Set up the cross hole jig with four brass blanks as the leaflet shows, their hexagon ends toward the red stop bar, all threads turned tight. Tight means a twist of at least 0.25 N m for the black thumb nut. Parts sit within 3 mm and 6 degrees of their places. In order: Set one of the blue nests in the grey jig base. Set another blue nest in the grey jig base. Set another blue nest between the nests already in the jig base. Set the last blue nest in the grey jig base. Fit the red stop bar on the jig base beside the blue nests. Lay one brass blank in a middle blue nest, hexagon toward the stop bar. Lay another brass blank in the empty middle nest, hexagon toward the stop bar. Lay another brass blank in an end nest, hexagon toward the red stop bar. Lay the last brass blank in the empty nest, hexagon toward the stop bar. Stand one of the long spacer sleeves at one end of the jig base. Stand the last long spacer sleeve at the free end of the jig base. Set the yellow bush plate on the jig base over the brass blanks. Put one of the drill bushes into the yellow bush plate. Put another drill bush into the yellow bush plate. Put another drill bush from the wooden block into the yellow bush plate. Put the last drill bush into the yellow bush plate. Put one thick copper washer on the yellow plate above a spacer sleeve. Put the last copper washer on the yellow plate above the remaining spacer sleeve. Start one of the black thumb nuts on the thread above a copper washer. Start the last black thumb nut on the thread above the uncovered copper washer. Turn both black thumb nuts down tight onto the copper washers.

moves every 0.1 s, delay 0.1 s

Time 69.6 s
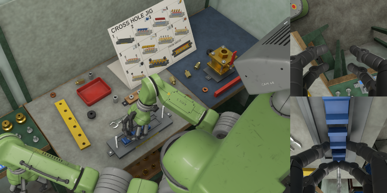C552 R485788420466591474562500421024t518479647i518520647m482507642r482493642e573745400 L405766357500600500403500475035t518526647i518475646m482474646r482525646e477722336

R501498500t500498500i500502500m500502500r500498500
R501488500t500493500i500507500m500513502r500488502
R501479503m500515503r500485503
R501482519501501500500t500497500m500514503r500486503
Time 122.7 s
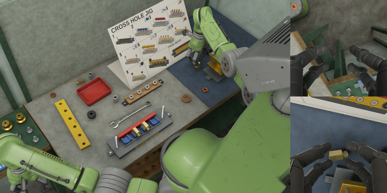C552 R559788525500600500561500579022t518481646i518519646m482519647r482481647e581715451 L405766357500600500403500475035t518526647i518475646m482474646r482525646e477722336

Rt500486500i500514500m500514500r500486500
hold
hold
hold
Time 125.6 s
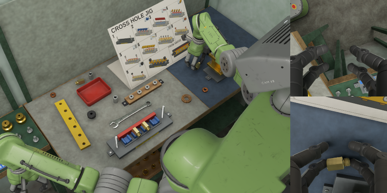C552 R559795525500600500561500579031t518476646i518524646m482527647r482472647e581716452 L405766357500600500403500475035t518526647i518475646m482474646r482525646e477722336

R496498494
R491498490500504500500t500494503i500509503m500498500r500503500
R487498486500510500500i500510504m500497500
R487499486500521500500r500504500
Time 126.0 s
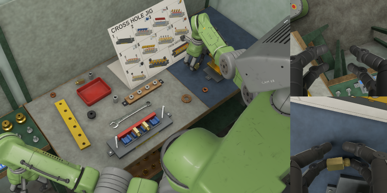C552 R557795523500600500563500578019t518480644i518516643m482527647r482473647e580718450 L405766357500600500403500475035t518526647i518475646m482474646r482525646e477722336

R491499489500534500500m500495500
R495499493500542500500m500494499r500505499
R498499494500545500500r500506499
R499499493499546500500m500493499
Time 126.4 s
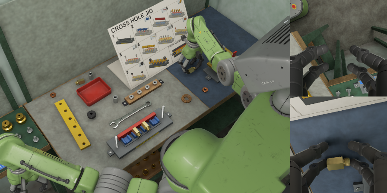C552 R553795519500600500594500535033t518475647i518524647m482528647r482473647e579723446 L405766357500600500403500475035t518526647i518475646m482474646r482525646e477722336

R500499492500546500500r500507499
R499499490500545500500m500492498
R498499489500543500500r500508499
R497500489500536500500m500491498r500508498
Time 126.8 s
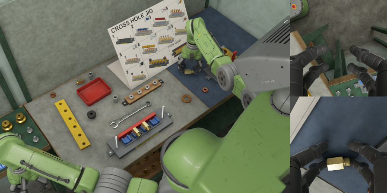C552 R552795516500600500597500476033t518475647i518524647m482527648r482473647e579726443 L405766357500600500403500475035t518526647i518475646m482474646r482525646e477722336

R495499489500526500500m500491498r500509498
R495499491500515500500m500491497
R498499496500506500500m500490497r500510497
hold
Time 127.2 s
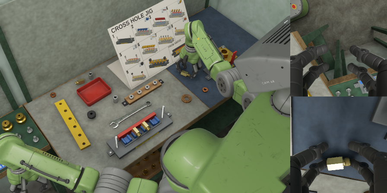C552 R550795512500600500580500440033t518475647i518524647m482527647r482473647e579730440 L405766357500600500403500475035t518526647i518475646m482474646r482525646e477722336

Rm500489497r500511497
R501499499
Rt500494500i500506500m500495497r500505497
R501498499t500493500i500508500m500497498r500503498
Rm500498498r500502498
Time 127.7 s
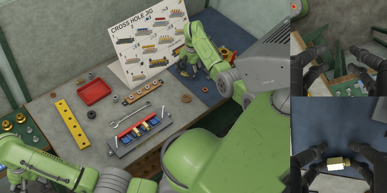C552 R550795512500600500579500439039t518472647i518527647m482527646r482473646e579730440 L405766357500600500403500475035t518526647i518475646m482474646r482525646e477722336

Ri500503500
R501496499m500499499r500501499
R501491498
R501485498m500499500r500500499
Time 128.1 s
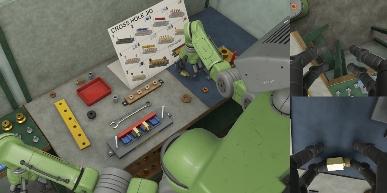C552 R550795512500600500579500439047t518468647i518531647m482528645r482472646e579729440 L405766357500600500403500475035t518526647i518475646m482474646r482525646e477722336

R501480499m500501500
R502482498499493500500m500503501r500498501
R503490496499481499500m500504501r500497502
R504496494499469498500m500503501r500497501
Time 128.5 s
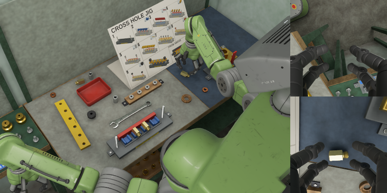C552 R550788511500600500581500442047t518468647i518531647m482528645r482472645e579728440 L405766357500600500403500475035t518526647i518475646m482474646r482525646e477722336

R504497492499459498500
R505497491499454497500r500499500
R506497490500453497500
R506498490500453497500
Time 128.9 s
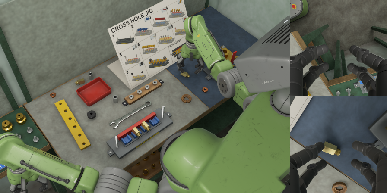C552 R551786508503600500600496494047t518468647i518531647m482531646r482469646e579727437 L405766357500600500403500475035t518526647i518475646m482474646r482525646e477722336

R506500490501453497500
R506503491501456498500
R505505492501460498500
R504505494501467499500
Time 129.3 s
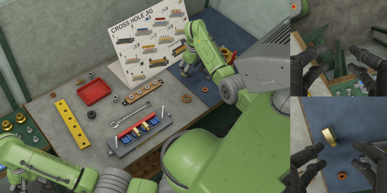C552 R554786505506600505581492559047t518468647i518531647m482531646r482469646e581729431 L405766357500600500403500475035t518526647i518475646m482474646r482525646e477722336

R503504496501476499500
R503502497500486499500
hold
hold
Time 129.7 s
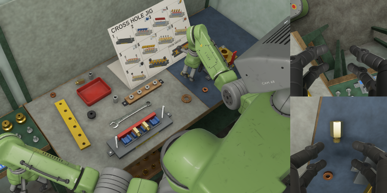C552 R555788503506600508553490584047t518468647i518531647m482531646r482469646e582730427 L405766357500600500403500475035t518526647i518475646m482474646r482525646e477722336

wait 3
R501499500
hold
R501500500
hold
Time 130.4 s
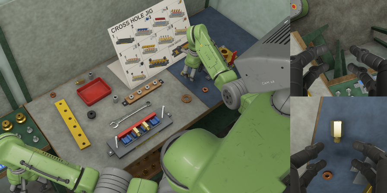C552 R555788503506600508553490584047t518468647i518531647m482531646r482469646e582730427 L405766357500600500403500475035t518526647i518475646m482474646r482525646e477722336

hold
R501500499501502501500t500503500i500497500m500498500r500502500
R501502498501504501500t500505500i500495500m500495500r500508500
R501506498500504501500t500505500i500495500r500505500
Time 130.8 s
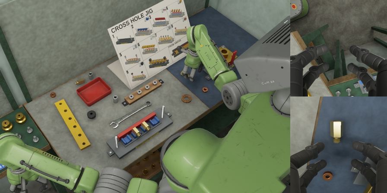C552 R555789503505600508555490583044t518470647i518530647m482530646r482470646e582731427 L405766357500600500403500475035t518526647i518475646m482474646r482525646e477722336

R500509499t500505500i500495500m500495500r500505500
R501511500t500505500i500495500m500495500r500504500
R501511500t500504500i500495500r500504500
R501508500t500503499i500496499m500497499
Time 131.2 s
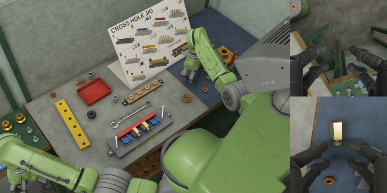C552 R555793503505600508557491582031t518477647i518524647m482524646r482476646e582732427 L405766357500600500403500475035t518526647i518475646m482474646r482525646e477722336

R501505499t500506498i500491497m500491498r500509498
Rt500501500i500498500m500499500r500501500
R501500499t500504499i500494499m500495499r500506498
Rt500498501i500504501m500503501r500496501
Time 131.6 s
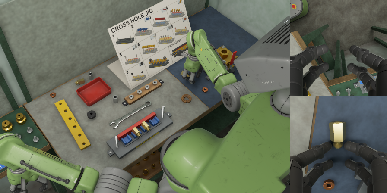C552 R555795503505600508557491582021t518481646i518518646m482519645r482482645e582733427 L405766357500600500403500475035t518526647i518475646m482474646r482525646e477722336

Ri500504501
hold
R501500499
R502501499
hold
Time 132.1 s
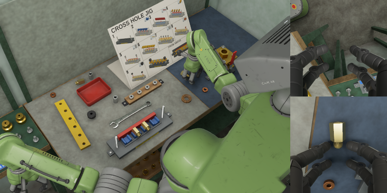C552 R555795503505600508557491582026t518479646i518521646m482521646r482479646e582733427 L405766357500600500403500475035t518526647i518475646m482474646r482525646e477722336

hold
hold
Rt500505500i500495500m500496500r500504500
hold
Rt500505500i500495500m500496500r500505500
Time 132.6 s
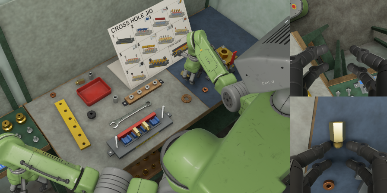C552 R555795503505600508557491582022t518482646i518519647m482520646r482480646e583733427 L405766357500600500403500475035t518526647i518475646m482474646r482525646e477722336

Rt500505500i500495500m500496500r500505500
Rt500505500i500495500m500496500r500505500
Rt500505500i500495500m500496500r500505500
Rt500499500i500500499m500496500r500505500
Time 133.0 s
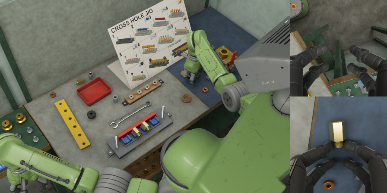C552 R555795503505600508557491582013t518486647i518515647m482515646r482486646e583733427 L405766357500600500403500475035t518526647i518475646m482474646r482525646e477722336

Ri500500499m500496500r500505500
Rm500496500r500505500
Rm500496500r500505500
Rm500496500r500505500
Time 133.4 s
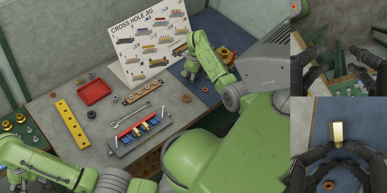C552 R555795503505600508557491582015t518485647i518516647m482510646r482492647e583733427 L405766357500600500403500475035t518526647i518475646m482474646r482525646e477722336

Rm500496500
Rm500496500
Rt500504499i500496499m500496499r500505498
Rt500510496i500487495m500488494r500513493
Rt500515494i500480492m500481490r500520489
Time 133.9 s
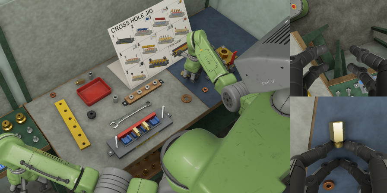C552 R555795503505600508557491582014t518485647i518516646m482507647r482494647e583733427 L405766357500600500403500475035t518526647i518475646m482474646r482525646e477722336

R501497500t500515493i500479490m500480488r500521488
R501495499i500479490m500480489
R501491499
R501488499
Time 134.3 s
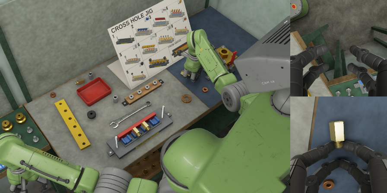C552 R555795503505600508557491582010t518488646i518514646m482506646r482496646e583733427 L405766357500600500403500475035t518526647i518475646m482474646r482525646e477722336

R500485500
R501485500
R493486494
R480491484500502500500
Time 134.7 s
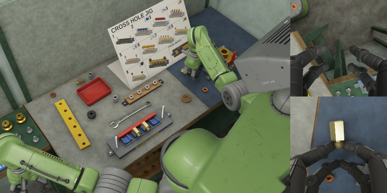C552 R555789503505600508557491582010t518488646i518514646m482506646r482496646e583731427 L405766357500600500403500475035t518526647i518475646m482474646r482525646e477722336

R466493474500503501500
R457494465499504501500
R454493460499504501500
R454493457498505501500
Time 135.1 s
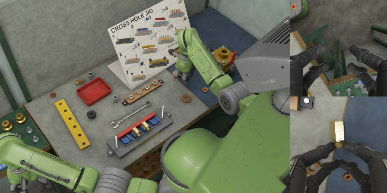C552 R539786491505600507561491579010t518488646i518514646m482506646r482496646e577731420 L405766357500600500403500475035t518526647i518475646m482474646r482525646e477722336

R456493456498505501500
R459493454499505501500
R462493452499504502500
R463492451498504502500
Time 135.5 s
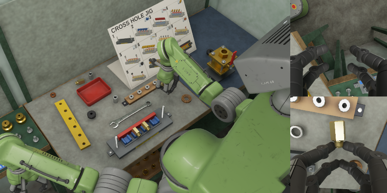C552 R520783471505600505566493574010t518488646i518514646m482506646r482496646e571732413 L405766357500600500403500475035t518526647i518475646m482474646r482525646e477722336

R465493449498505502500
R467493447498505502500
R471494446498505501500t501512495i500478490
R473493445499505501500
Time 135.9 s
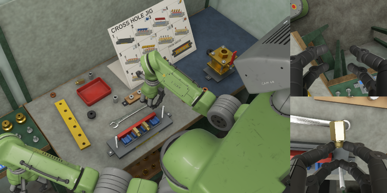C552 R506781452503600503571496570010t518488646i518514646m482506646r482496646e567732407 L405766357500600500403500475035t518526647i518475646m482474646r482525646e477722336

R475494443499504502500
R478495442498504502500
R482499445498504502500
R485504450499504501500
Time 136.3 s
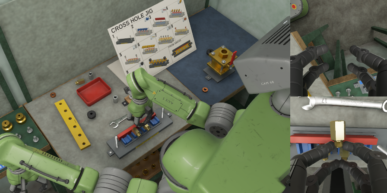C552 R494778428502600502576497565010t519488646i518514646m482506646r482496646e563732399 L405766357500600500403500475035t518526647i518475646m482474646r482525646e477722336

R489508459499503501500
R493508471499502501500
R497505484499501501500
R500502494
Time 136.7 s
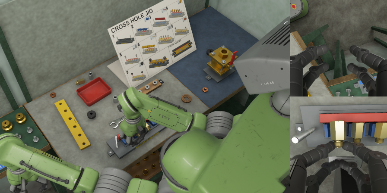C552 R488781410501600501579499562010t519488646i518513646m482506646r482496646e562735393 L405766356500600500403500475035t518526647i518475646m482474646r482525646e477722336

hold
hold
hold
hold
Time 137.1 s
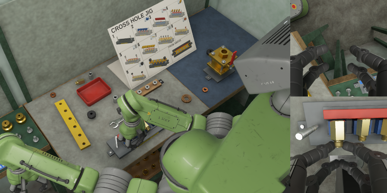C552 R488782408500600501579499562010t519488646i518513646m482506646r482496646e562735392 L405766357500600500403500475035t518526647i518475646m482474646r482525646e477722336

R500500499
R500501499499500501500
R500504499
R501507500
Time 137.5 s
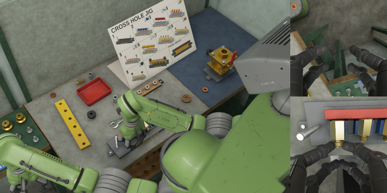C552 R487783408500600500579500562010t519488646i518513646m482506646r482496646e562735392 L405766356500600500403500475035t518526647i518475646m482474646r482525646e477722336

R502508500
R502508499
R501508499t499513494i501479490
R501507500i501479490
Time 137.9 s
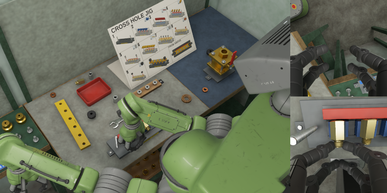C552 R487787408500600500579500562010t519488646i518513646m482506646r482496646e562737392 L405766357500600500403500475035t518526647i518475646m482474646r482525646e477722336

R501504500i501479490
Ri501479490
Ri501479490
Ri501479490
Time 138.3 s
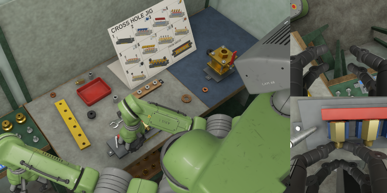C552 R487788408500600500579500561010t518488646i518514646m482506646r482496646e562738392 L405766357500600500403500475035t518526647i518475646m482474646r482525646e477722336

R501500499501500500500i501479490
R501500499503500497500t500512495i501479490
R500500499504500495500i501479490
R500500499505500493500i501478490
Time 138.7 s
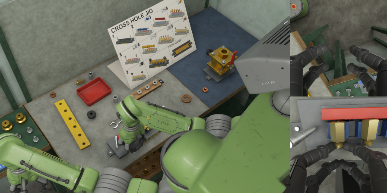C552 R487788408503600503579495561010t518488646i518514646m482506646r482496646e560737391 L405766357500600500403500475035t518526647i518475646m482474646r482525646e477722336

R500500499506500493500i501479490
R500500499505500494500i501478490
R500501499504500495500i501478490
R501501500503500496500i501478490
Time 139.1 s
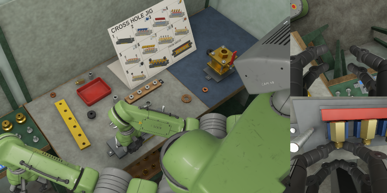C552 R487789408512599510578484560010t518488646i518514646m482506646r482496646e556734390 L405766357500600500403500475035t518526647i518475646m482474646r482525646e477722336

R501500500i501478490
Ri501478490
Ri501478490
Ri501478490
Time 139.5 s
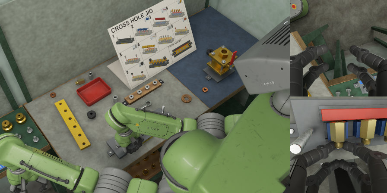C552 R487789408515598512578481560010t518488646i518514646m482506646r482496646e554733390 L405766356500600500403500475035t518526647i518475646m482474646r482525646e477722336

Ri501478490
Rt500509496i501483493m500485493r500516492
Rt500503499i500494498m500495498r500506498
R501499500t500499500i500501500m500501500r500499500
Rt500499500i500501500r500499500
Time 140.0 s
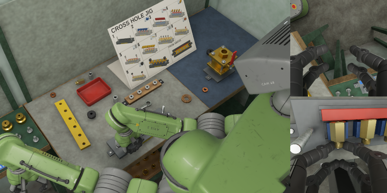C552 R487789408515598512578481560011t518487646i518514646m482507646r482495646e554733390 L405766356500600500403500475035t518526647i518475646m482474646r482525646e477722336

Rt500498500i500501500m500501500r500498500
Rt500498500i500502500m500502500r500498500
R502499500499500501500t500496500i500504500m500506500r500494500
R502498500496500505500i500504500m500508500r500490500
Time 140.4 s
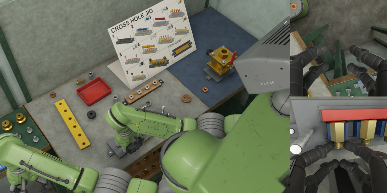C552 R487789408514598511578482560018t518484646i518517647m482510646r482492647e554733390 L405766357500600500403500475035t518526647i518475646m482474646r482525646e477722336

R503497501494500508500t500499500i500502500m500507500
R504498501493500510500i500499500
R503498501493500510500i500498500
R502498500495500506500
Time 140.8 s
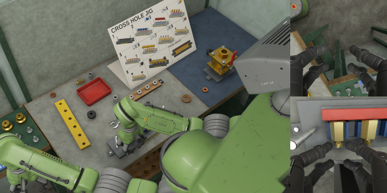C552 R487788408503600503579496561020t518483646i518519647m482517646r482483647e560736391 L405766357500600500403500475035t518526647i518475646m482474646r482525646e477722336

hold
hold
R501500500
hold
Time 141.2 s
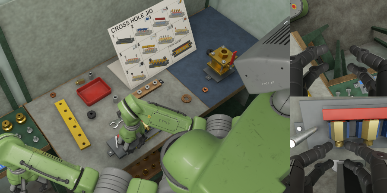C552 R487788408499600500579500561019t518483646i518518647m482517646r482483647e562738392 L405766356500600500403500475035t518526647i518475646m482474646r482525646e477722336

hold
R502499501
R503500501
hold
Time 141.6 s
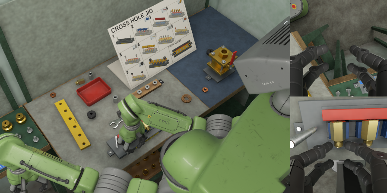C552 R487788408499600500579500561019t518483646i518518647m482517646r482483647e562738392 L405766357500600500403500475035t518526647i518475646m482474646r482525646e477722336

hold
R501499500
hold
Rt500497500i500502500m500503500r500497500 L504499506501500500500t500506500i500494500m500494500r500507500
R501498500 L508499517502499501500t500507500i500492500m500492500r500509500
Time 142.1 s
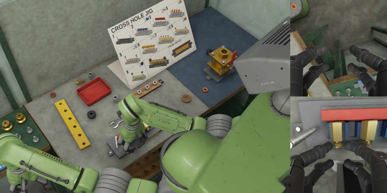C552 R487788408499600500579500561020t518482646i518518647m482517646r482482647e562738392 L405766357500600500403500475038t518527647i518474646m482473646r482526646e477722336

Ri500502500 L513499531504499501500t500506500
L517499546506498502500
L521499555507497502500
L523500559508498502500
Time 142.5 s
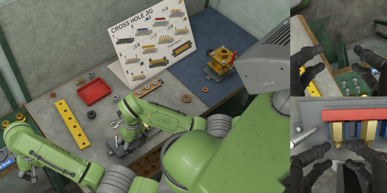C552 R487788408499600500579500561024t518480646i518520647m482520646r482480647e562738392 L411766373498600507404500472050t518533647i518467646m482467646r482533646e480725340

R502497500 L523499560508498503500
R502492500 L523499561508497503500
R502487500 L523499558508497502500
R502483500 L521499552508498502500
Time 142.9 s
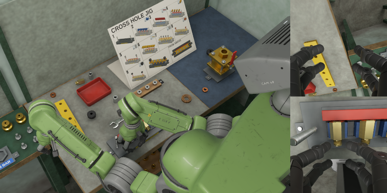C552 R487785408499600500579500561024t518480646i518520647m482520646r482480647e562737392 L421766402494598518405500468051t518533647i518467646m482467646r482534646e485731349

R508481507500503500500 L517499543506499502500
R519482520500507500500 L512499530505499502500
R530483533500511500500 L508498518
R538481543500514500500
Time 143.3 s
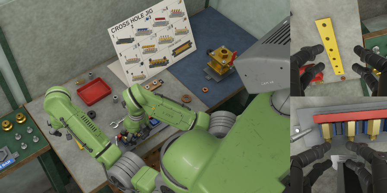C552 R492778414499600500583501555024t518480646i518520647m482520646r482480647e564735393 L426766415491597524406500467051t518533647i518467646m482467646r482534646e487733353

R542479547500516499500 L502498501
R543479548500516499500
R542479549500516499500
R542479549500516499500
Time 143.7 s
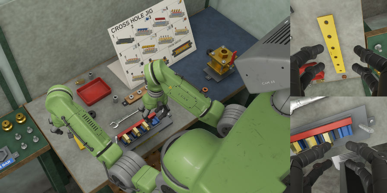C552 R510769434499600500594501535024t518480646i518520647m482520646r482480647e574732398 L427766417491596525406500467051t518533647i518467646m482467646r482534646e487733354

R542479549500516499500
R543480548500516499500
R543479548501517499500
R543479548501517499500
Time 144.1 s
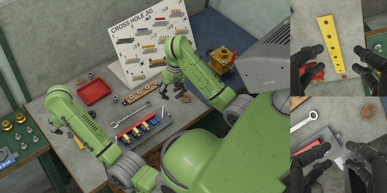C552 R530759457499600500600501508024t518480646i518520647m482520646r482480647e581724405 L427766417491596525406500467051t518533647i518467646m482467646r482534646e487733354

R543479549500516499500e506474521 Le499501501
R542479549500516499500
R542478548501516499500
R542479547501516499500
